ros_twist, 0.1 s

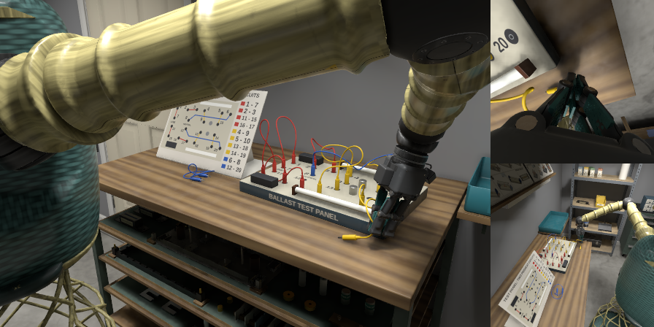R 674 -391 54, -22 12 -97, -48 -88 0, 2. Base. Camera 55 -824 441, 51 79 -33, 84 -55 -2

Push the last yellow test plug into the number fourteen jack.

twist: {linear: {x: 0.000, y: 0.000, z: 0.000}, angular: {x: 0.00, y: 0.00, z: 0.00}}
gripper: {position: 0.000}
cmd_vel: {linear: {x: 0.000, y: 0.000}, angular: {z: 0.00}}
